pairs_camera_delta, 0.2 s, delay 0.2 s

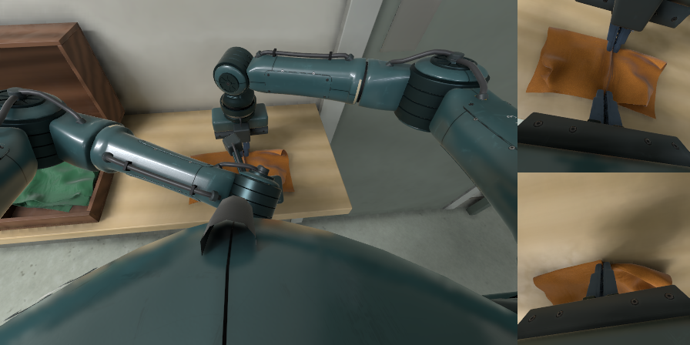R -38 -52 577, 1 57 82, 99 -12 7, 2. L -24 33 512, -8 -1 100, 99 -11 8, 3. Base. Head -5 55. Camera 1307, 0 -57 -82

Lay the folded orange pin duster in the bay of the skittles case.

R: position x=+0 y=-9 z=-12 rotation rx=+0.0 ry=+0.1 rz=-0.1 grip=-2 | L: position x=+0 y=-8 z=-11 rotation rx=-0.2 ry=+0.0 rz=+0.0 grip=+2 | base forward=+0 left=+0 turn_left=+0.0
